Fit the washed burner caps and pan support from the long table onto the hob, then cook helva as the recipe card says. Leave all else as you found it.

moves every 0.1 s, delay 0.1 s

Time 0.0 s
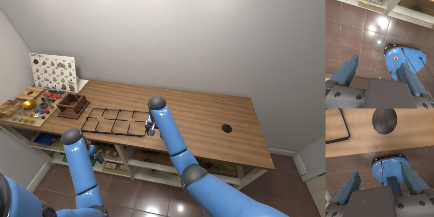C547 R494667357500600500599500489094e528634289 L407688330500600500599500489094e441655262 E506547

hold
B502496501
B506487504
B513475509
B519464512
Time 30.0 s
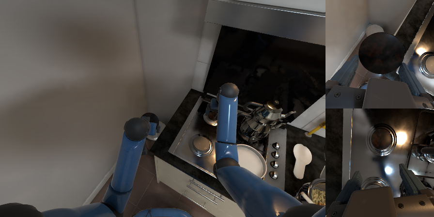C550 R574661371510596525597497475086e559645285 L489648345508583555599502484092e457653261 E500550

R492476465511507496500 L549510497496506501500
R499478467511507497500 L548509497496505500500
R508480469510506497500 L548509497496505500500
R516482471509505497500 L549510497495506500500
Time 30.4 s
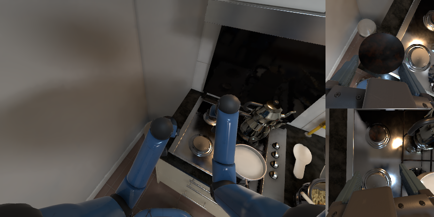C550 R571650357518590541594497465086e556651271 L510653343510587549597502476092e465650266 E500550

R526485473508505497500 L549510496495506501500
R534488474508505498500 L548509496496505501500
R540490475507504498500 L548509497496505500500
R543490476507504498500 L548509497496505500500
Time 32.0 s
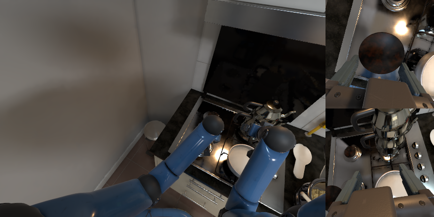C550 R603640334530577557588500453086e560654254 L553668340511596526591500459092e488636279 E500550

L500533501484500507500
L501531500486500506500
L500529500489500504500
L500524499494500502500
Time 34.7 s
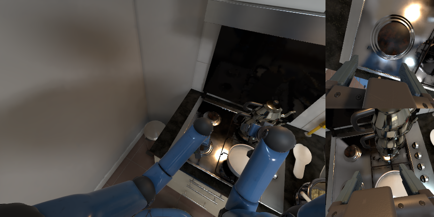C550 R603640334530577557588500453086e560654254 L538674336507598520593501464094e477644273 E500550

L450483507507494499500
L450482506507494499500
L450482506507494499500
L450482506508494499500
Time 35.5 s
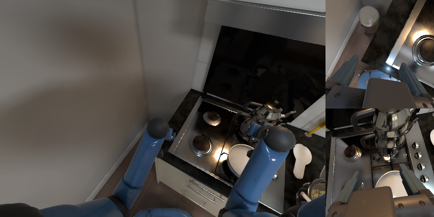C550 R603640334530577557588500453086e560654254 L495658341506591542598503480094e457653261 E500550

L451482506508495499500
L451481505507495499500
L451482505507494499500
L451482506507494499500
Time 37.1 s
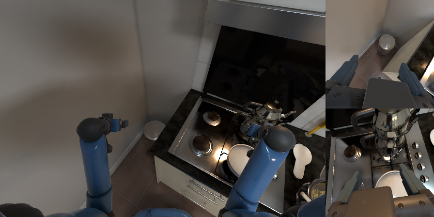C550 R603639334530577557588500453086e560653254 L446639347500577564600500499094e446653256 E500550

R500478500e500479500 L500478500e500479501
R500476499e501479503 L500475499e500479504
R500476499e502480503 L500476499e500479504
R500479500e500480501 L500479500e500480501
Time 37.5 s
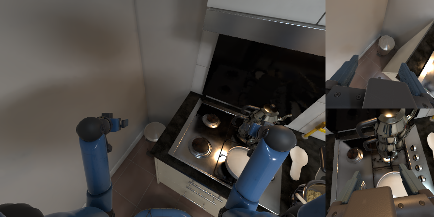C550 R603638334530576557588500453086e560653255 L446638347500577564600500499094e446653257 E500550

R500485500e497481495 L500485501e500480495
R500494500e497488494 L500493500e500488494
hold
hold
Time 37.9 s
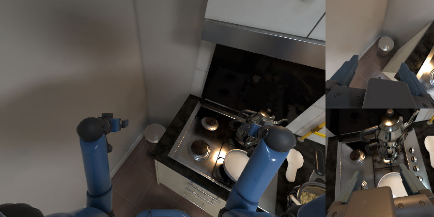C550 R603640334530577557588500453086e560654253 L446640347500577564600500499094e446654256 E500550

hold
hold
hold
B496499506
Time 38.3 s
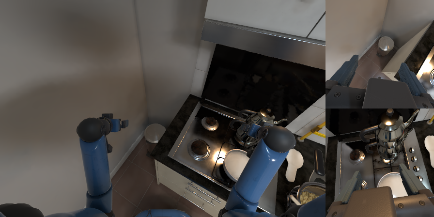C550 R603640334530577557588500453086e560654253 L446640347500577564600500499094e446654255 E500550

B490498517
B482497529
B476496539
B470494549
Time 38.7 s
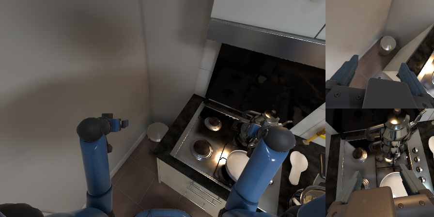C550 R603640334530577556588500453086e559654251 L446640346500577564600500499094e445654252 E500550

B464493558
B460492565
B458490570
B456489574
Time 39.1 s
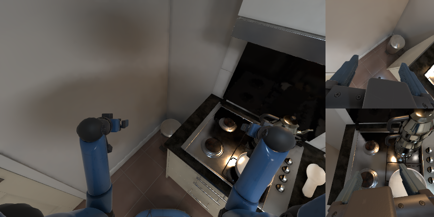C550 R603640334531577557588500453086e560654253 L446640347501577564600500499094e446654252 E500550

B454489576
B454490576
B456490575
B458491571
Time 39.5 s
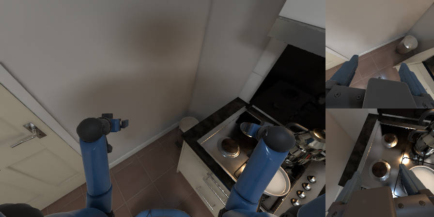C550 R603640334530577557588500453086e559654253 L446640347501577564600500499094e446654252 E500550

B461491566
B464492559
B470494551
B476496541
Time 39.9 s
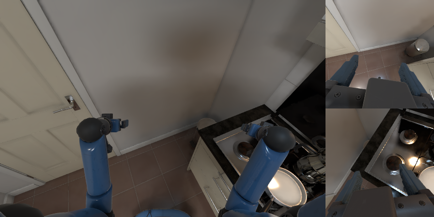C550 R603640334531576557588500452086e560654254 L446640347501577564600500499094e446654256 E500550

B482497530
B488498519
B495499509
B497502507
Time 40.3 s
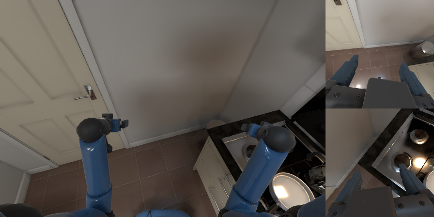C550 R603640334531576557588500453086e560654255 L446639347501577564600500499094e446654256 E500550

B493506515
B485510528
B478514540
B473517549
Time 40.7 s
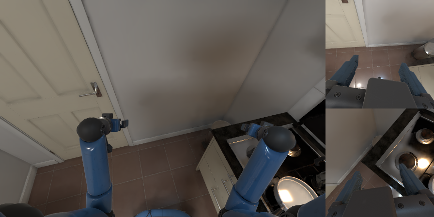C550 R602641333530577556588500453086e556654251 L445640346500577564600501499094e443654251 E500550

L496498494 B469520558
B465522565
B462523570
B460523574
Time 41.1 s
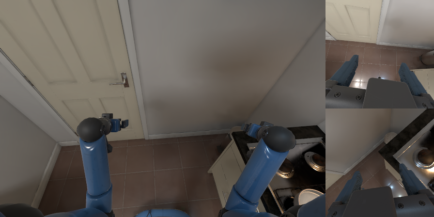C550 R603640334531577557588500453086e560654253 L446640347501577564600500499094e447654255 E500550

B459524577
B459524577
B461524574
B463523571
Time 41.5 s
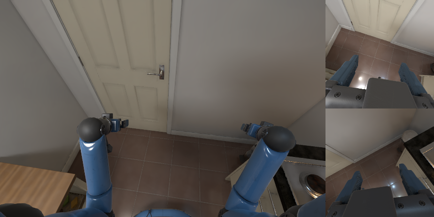C550 R603640334531577557588500452086e558654253 L446640347501577564600500499094e444654252 E500550

B465521565
B469519558
B474516550
B480513540
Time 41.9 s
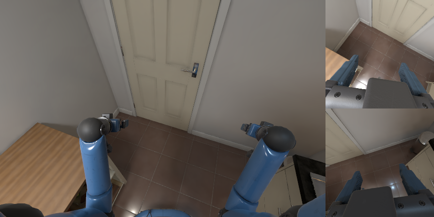C550 R603640334531576557588500452086e559654254 L446640347501577564600500499094e445654254 E500550

B485510529
R502501502 B491506518
B497503508
B499505507
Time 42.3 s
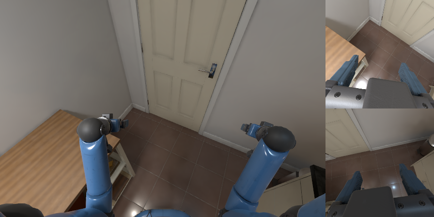C550 R603639334531576557588500452086e560654255 L446640347501577564600500499094e447654256 E500550

B498511516
B496518529
B494524540
B492530550
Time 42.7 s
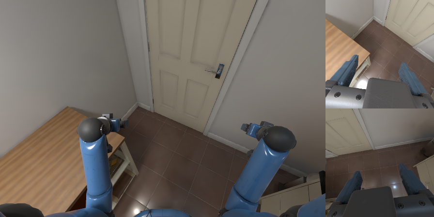C550 R602641334530577557588501453086e555654254 L445640346500577564600501499094e441654254 E500550

B491536559
B490540565
B488542570
B487543574
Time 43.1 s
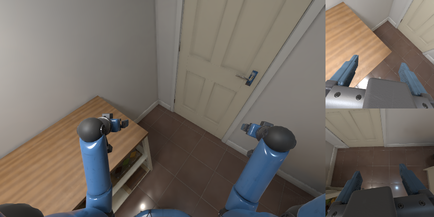C550 R603640334530577557588500453086e557654254 L446640347500577564600500499094e443654253 E500550

B487544577
B487545577
B487545575
B488543571
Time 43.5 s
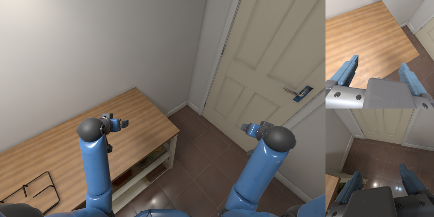C550 R603640334530577557588500453086e556654254 L446640347501577564600500499094e442654253 E500550

B490539566
B491534559
B492530551
B494524542
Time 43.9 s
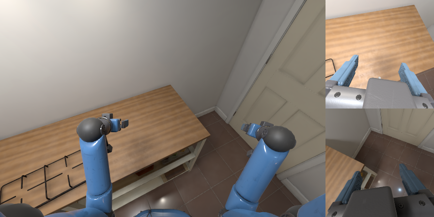C550 R603639334531577557588500452086e559654254 L446640347501577564600500499094e445654254 E500550

B496518531
B498512520
hold
hold
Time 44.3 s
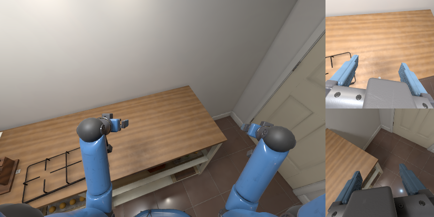C550 R603639334531576557588500452086e561654254 L446640347501577564600500499094e447654256 E500550

hold
hold
hold
hold
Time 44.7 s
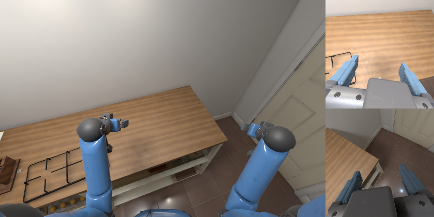C550 R603640334530577557588500453086e559654253 L445640347500577564600500499094e445654255 E500550

hold
hold
hold
hold
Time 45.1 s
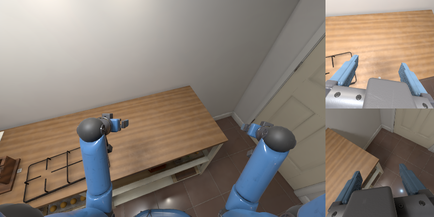C550 R603640334531576557588500453086e560654254 L446640347501577564600500499094e447654256 E500550

L491507498499493499460
L479516496498485497460
L474519495498483497460
L474518494498483497500
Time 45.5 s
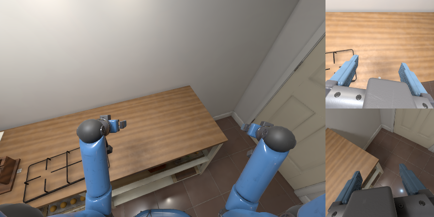C550 R603640334530577557588500453086e559654254 L440644346494578562599497513094e445655252 E500550

L475518495498483497500
L476518495498483498500
L477518495498483498500
L477518495498483497460
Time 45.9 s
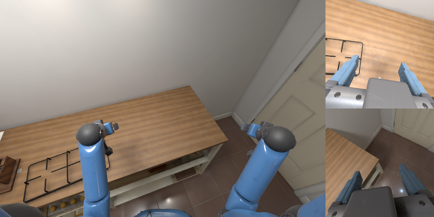C550 R603640334530577557588500453086e560654254 L429652344482580557592494538079e446655248 E500550

L476519494498483497469
L476519494498482497500
L476518494498482498500
L476518494498483498500
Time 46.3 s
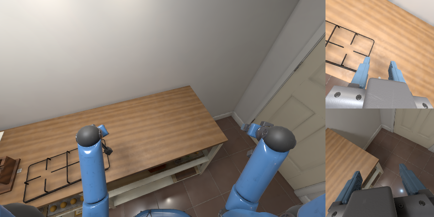C550 R603640334530577557588500453086e560654254 L419661341472583548578492562040e446655247 E500550

L477518494498483497500
L477518494498483497500
L477518494498483497500
L477518494498483497500
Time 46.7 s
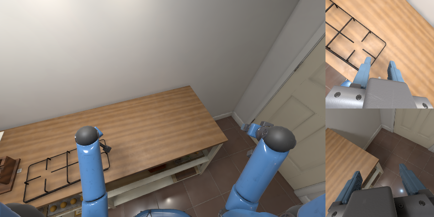C550 R603640334530577557588500453086e560654254 L408669339464586537559491580040e445655248 E500550

L477518494498483497500
L478518494498483498500
L478518494498483498500
L478518494498484497500
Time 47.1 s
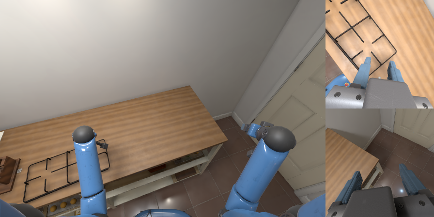C550 R603640334530577557588500453086e560654254 L398677336460588524536491593040e444655252 E500550

L478517493498483497500
L478518493498483497500
L478518494498483497500
L478518494498483497500
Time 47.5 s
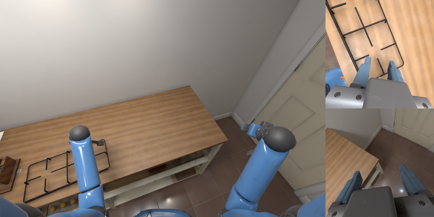C550 R603640334530577557588500453086e560654254 L388686333460591511511493599040e440654257 E500550

L479517494498483498500
L479518494498483498500
L479518494498483497500
L479517494499483497500
